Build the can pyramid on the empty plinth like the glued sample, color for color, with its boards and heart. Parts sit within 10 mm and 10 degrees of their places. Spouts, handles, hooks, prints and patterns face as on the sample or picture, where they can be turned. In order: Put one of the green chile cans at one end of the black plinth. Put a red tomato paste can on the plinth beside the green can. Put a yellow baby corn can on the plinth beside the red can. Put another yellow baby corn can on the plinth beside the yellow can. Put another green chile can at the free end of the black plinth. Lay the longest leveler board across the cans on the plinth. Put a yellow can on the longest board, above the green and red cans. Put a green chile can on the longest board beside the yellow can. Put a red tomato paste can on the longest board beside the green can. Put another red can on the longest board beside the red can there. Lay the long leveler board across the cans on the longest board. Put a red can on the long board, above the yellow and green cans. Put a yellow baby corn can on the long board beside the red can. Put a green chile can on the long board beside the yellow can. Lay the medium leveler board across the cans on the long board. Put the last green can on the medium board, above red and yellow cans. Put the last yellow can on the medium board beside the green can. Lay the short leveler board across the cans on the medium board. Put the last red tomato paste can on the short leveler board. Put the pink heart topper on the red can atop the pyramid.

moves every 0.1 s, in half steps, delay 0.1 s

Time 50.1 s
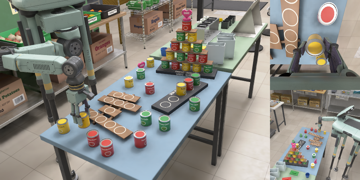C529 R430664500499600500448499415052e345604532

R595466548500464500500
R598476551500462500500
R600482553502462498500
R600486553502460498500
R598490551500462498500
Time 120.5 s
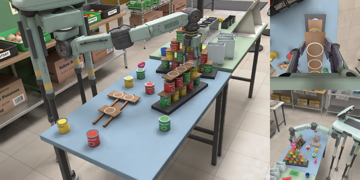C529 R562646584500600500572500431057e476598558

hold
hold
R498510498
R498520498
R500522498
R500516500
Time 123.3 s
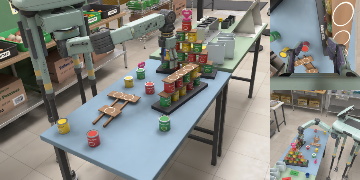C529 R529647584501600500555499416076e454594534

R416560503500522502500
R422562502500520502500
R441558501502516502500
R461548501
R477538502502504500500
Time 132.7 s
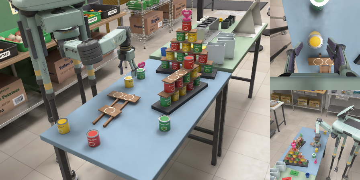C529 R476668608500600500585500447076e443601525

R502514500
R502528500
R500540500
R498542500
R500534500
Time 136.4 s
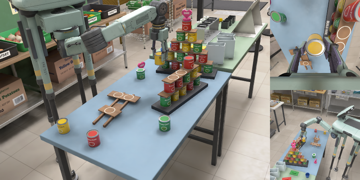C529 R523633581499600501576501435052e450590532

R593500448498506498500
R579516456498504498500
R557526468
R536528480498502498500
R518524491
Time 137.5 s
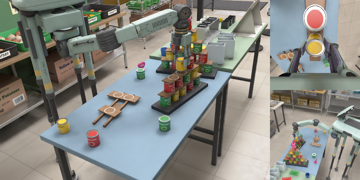C529 R547637568500600500572500431052e463594542

R500516500
R498522500
R498518500
R500510500
R500504500
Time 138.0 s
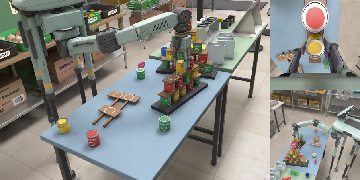C529 R547641568500600500572500431052e462595541

hold
R500500500
hold
R500500500500500500524
hold
hold
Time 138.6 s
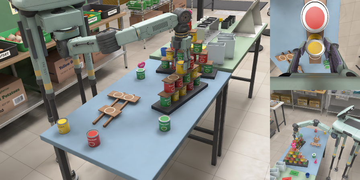C529 R547642568500600500572500431056e462596541

hold
hold
hold
R500492500
R500476500
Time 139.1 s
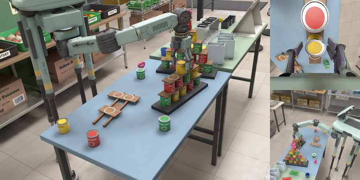C529 R547642567500600500572500431076e462596541

R497456495
R493442484
R483448460500508500500
R472466432500520500500
R463488414500530500500
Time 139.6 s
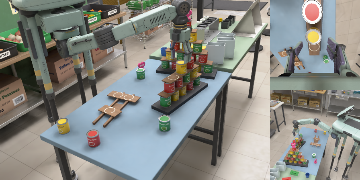C529 R545630562500600500570500428076e460590541

R460506407500536500500
R460520409500538500500
R461534412500540502500
R465544414500540502500
R467552417500540500500
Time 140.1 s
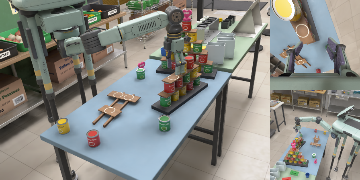C529 R534634538500600500541500409076e448591530

R467554423500538500500
R467558423500538500500
R467558423498540500500
R467560423498540500500
R471562427500538500500
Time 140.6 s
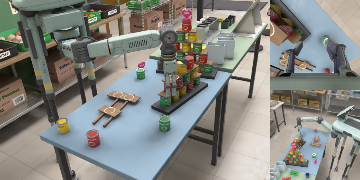C529 R526650516500600500505500400076e437598522

R470564429500536500500
R475562438500528500500
R482554456500516500500
R489542474498508500500
R494530487
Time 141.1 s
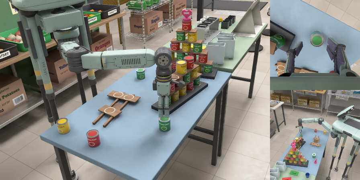C529 R519665501500600501481501402076e431605518

R499516496
hold
hold
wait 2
R500514500
R500528500
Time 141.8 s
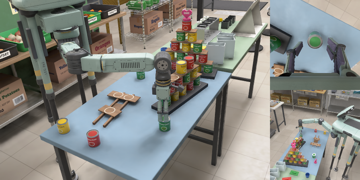C529 R519668500500600500480500402076e430607518

R500540500
R500542500
R500534500
R500522500
R500510500
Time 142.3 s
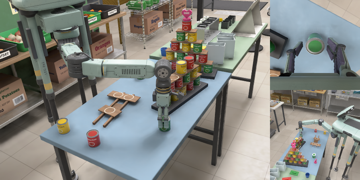C529 R519677500500600500480500402076e430612517

hold
hold
hold
hold
R500500500500500500460
R500500500500500500460
R500500500500500500460
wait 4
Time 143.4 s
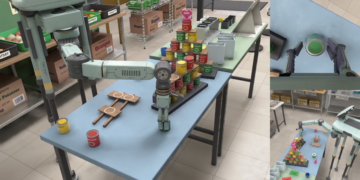C529 R519679500500600500480500402075e430613517

R500500500500500500460
R500500500500500500460
R500500500500500500460
R500500500500500500490
R500500500500500500490
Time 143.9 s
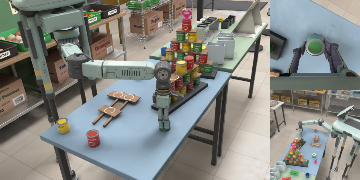C529 R519679500500600500480500402053e430613517

R500500500500500500490
hold
R500492500
R500478500
R503454507500498500500
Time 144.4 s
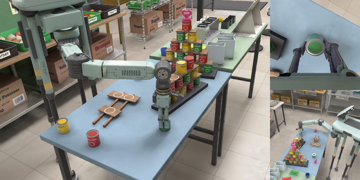C529 R519677500500600500480500402052e430612517

R507432520500494500500
R510420532500486500500
R512424543500474500500
R517430552500466500500
R516436556500462502500
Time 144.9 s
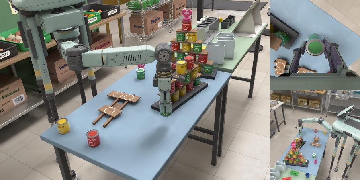C529 R521660507500600500495500400052e431604519

R516438556502462502500
R518438558502462500500
R518440556500464500500
R518440558500462500500
R519442562500462500500
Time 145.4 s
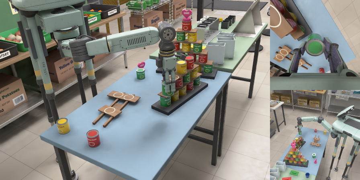C529 R526643523500600500529500404052e436596522

R521448565500462500500
R522456571502462500500
R523466573502464500500
R523480575500464500500
R524496578500466500500
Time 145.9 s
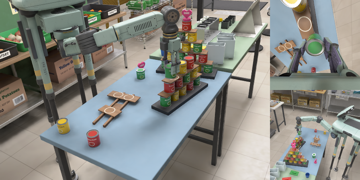C529 R532632543500600500563500422052e445590529

R522510569500474500500
R517522552500486500500
R510526532502492500500e514520503
R503522515e507520497
R501514504
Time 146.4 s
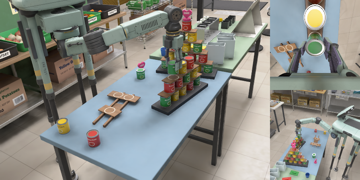C529 R536636555500600500573500432052e450592532

R500506500
hold
hold
hold
R500510500
R498520500
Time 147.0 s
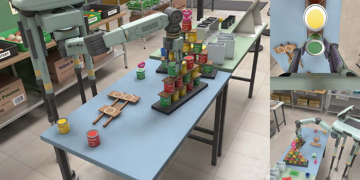C529 R536638555500600500573500432052e450594531

R498522500
R500514500498502498500
R500508500
R500502500500500500500
hold
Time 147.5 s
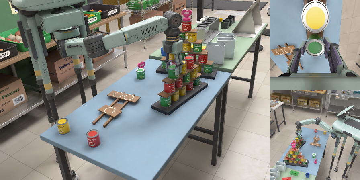C529 R535642555501600500572499431052e450595530

hold
R500502500500500500520
hold
hold
hold
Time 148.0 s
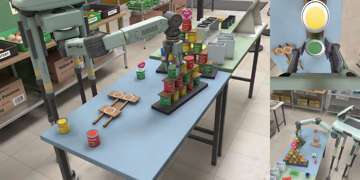C529 R535642555500600500572500431062e450596530

hold
hold
R500498500
R500484500
R498468500
R491452502
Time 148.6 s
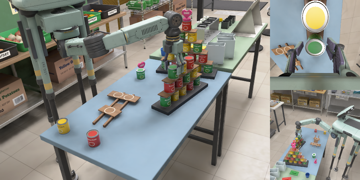C529 R535641555500600500572500431072e450595531

R481444505500502500500
R460454509500512500500
R441472513500522500500
R434492514500530500500
R432504516500536500500
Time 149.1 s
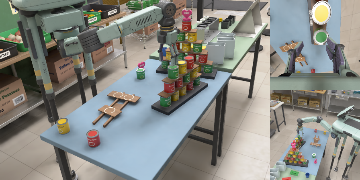C529 R527629557501600500567499425072e444589529

R434514516502536502500
R436520515502536502500
R441526513502538500500
R440532515500538500500
R443538514502538502500
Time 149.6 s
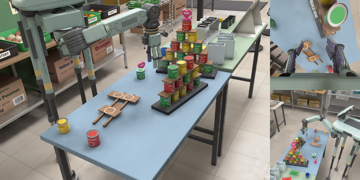C529 R510633561501600500538499408072e429587523

R447540513502536502500
R449542513502536500500
R449544513500538500500
R451546511500538502500
R453544512500536500500
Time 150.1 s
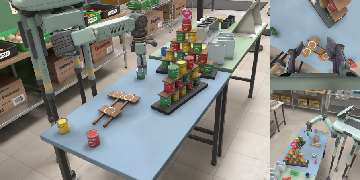C529 R495644565500600500504500400072e417587519

R451546513502536500500
R449546511502538500500
R451546511500536500500
R453546512500536502500e474528487
R455548512500534502500e477550480
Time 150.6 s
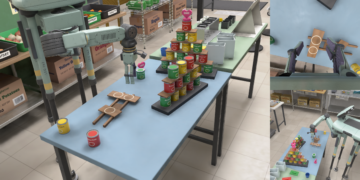C529 R482657568500600500470500405072e407587518

R457552510500532500500e476540485
R466550508500522500500
R477542506500510500500
R485532503
R494520501
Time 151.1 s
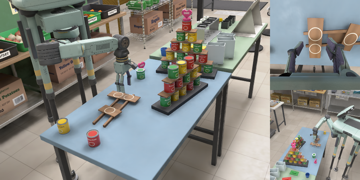C529 R472669570500600500449500414072e402595515

R498510500
R500504500
hold
hold
R502512500
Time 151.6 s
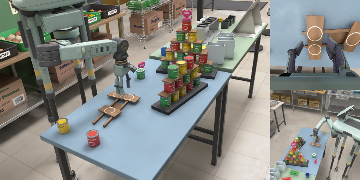C529 R471672570500600500449500414072e402596515

R502528500
R500540500
R498542500
R500534500
R500522500
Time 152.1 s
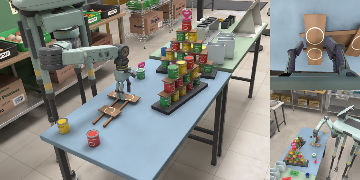C529 R471681570500600500449500414072e404600514

hold
R500502500
hold
hold
R500500500500502500460
R500500500500502500460
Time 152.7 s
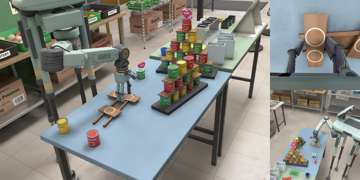C529 R472683571500600500449500414072e405601514

R500500500500500500460
R500500500500498500460
R500500500500500500460
R500500500500500500490
R500500500500500500490
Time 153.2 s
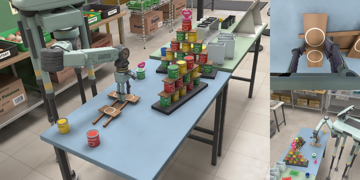C529 R472683571500600500448500414057e405601514

R500500500500500500490
R500496500
R500482500
R502464498
R512438500500498500500
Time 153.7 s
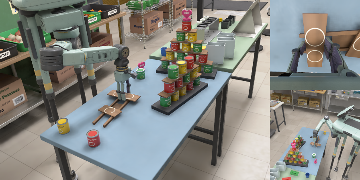C529 R472680571500600500448500414057e404600514

R527420499500492500500
R545418500500480502500
R559428501502468502500
R565438500502462500500
R565442500500460498500
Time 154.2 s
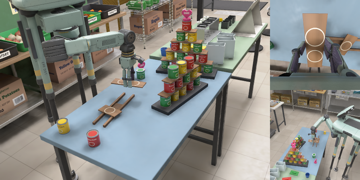C529 R484659570499600500468500405057e412592517

R565444500500460500500
R567444500500460500500
R565446500500462500500
R563444499498462498500
R564442497498460498500
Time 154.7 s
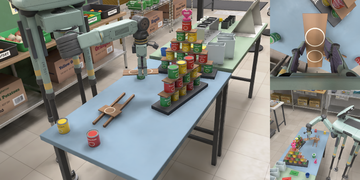C529 R500645570499600500500500400057e424590520

R565442498500460498500
R567446500500460500500
R567450500498462500500
R573452499498460500500
R573458499500462498500
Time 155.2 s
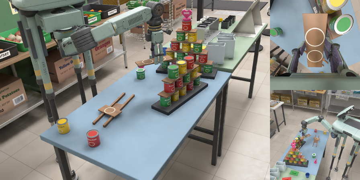C529 R518631570499600500536500407057e439587527

R577468500500462498500
R582478499498460498500
R588492498498462500500
R586506497498466500500
R573520499500476498500
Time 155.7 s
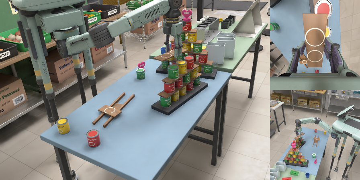C529 R539624570499600500566501425057e456587539

R553528500498488498500
R529526497
R512520500500500498500
R504512499
hold
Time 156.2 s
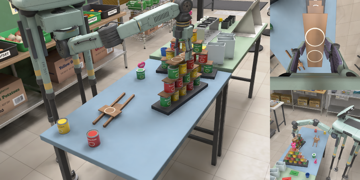C529 R549630570500600500572500431057e465591546

hold
hold
R500510500
R500520500
R500524500
R500518500
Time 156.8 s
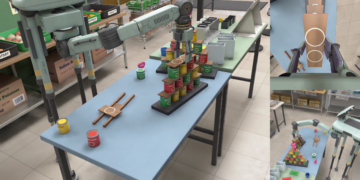C529 R549633570500600500572500431057e465592545

hold
hold
hold
R500500500500500500519
hold
hold
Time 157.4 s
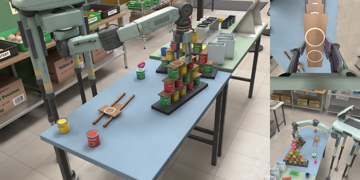C529 R549635570500600500572500431058e465593544

hold
hold
hold
R500492502
R500478502
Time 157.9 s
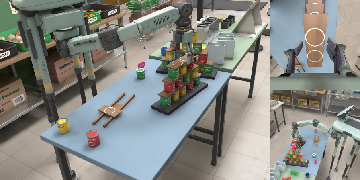C529 R549634570500600500572500431076e465593545

R490462510
R475454528500502500500
R456464551498508500500
R440482570500514500500
R431502579500520500500e477496480
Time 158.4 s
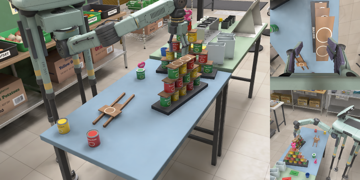C529 R543626578501600499570499428076e463588544

R426518584500522502500
R428534580502524502500
R433544577502524502500
R433552577502524500500
R435558578502524500500
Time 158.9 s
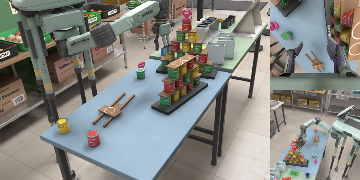C529 R522634601501600499551499414076e457588540

R438562574502524502500
R438564572502522502500
R438564570502522500500
R438564572502524500500
R440564570502522500500
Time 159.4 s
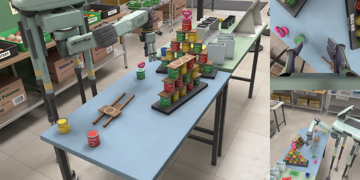C529 R507650618500600499534499406076e459589541

R443564565500520500500
R454562553500516500500
R466552539e525522517
R479540525502504500500
R490528512
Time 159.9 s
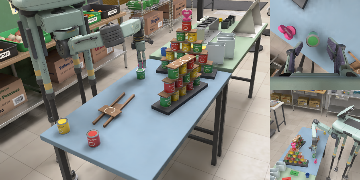C529 R495665632500600499521499402076e466591547

R497516504
hold
hold
hold
hold
R500514500
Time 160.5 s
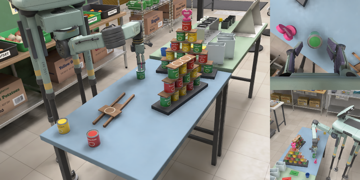C529 R494668633500600500520500402076e468593548

R500528500
R500540500
R500542500
R500534500
R500522500
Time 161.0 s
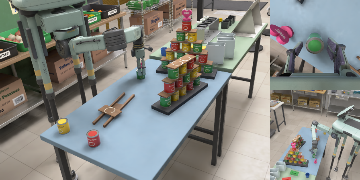C529 R494677633500600500520500402076e469597548

hold
hold
hold
R500500500
R500500500500500500460
R500500500500500500460
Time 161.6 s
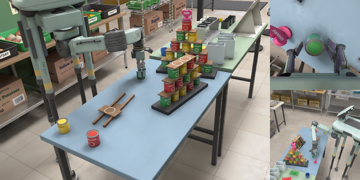C529 R494679633500600500520500402076e470598548

R500500500500500500460
R500500500500500500460
R500500500500500500460
R500500500500500500460
R500500500500500500490
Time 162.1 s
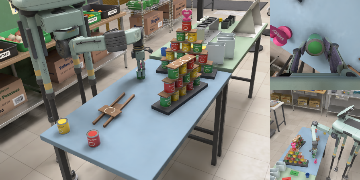C529 R494679633500600500520500402053e470598548

R500500500500500500490
R500498500500500500490
R500484500
R502466498
R510442490500498500500
